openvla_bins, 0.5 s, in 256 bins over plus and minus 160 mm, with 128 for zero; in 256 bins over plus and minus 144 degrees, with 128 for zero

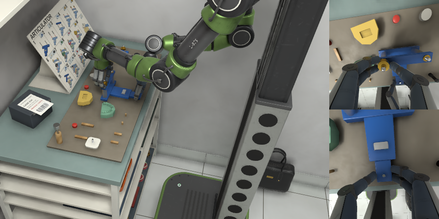R -117 -66 1611, -28 68 68, 20 -65 73, 28, tips 0 -23 145, 12 22 145, -12 22 145. L -251 -114 1537, -8 74 67, 41 -59 70, 21, tips 0 20 145, 12 -17 146, -12 -18 146. Base. Camera 1947, 8 -73 -68

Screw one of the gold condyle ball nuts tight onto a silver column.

128 128 128 128 128 128 26 128 128 128 128 128 128 128 128 128 127 128 127 131 98 100 41 128 128 128 128 128 128 128 128 128 128 128 128
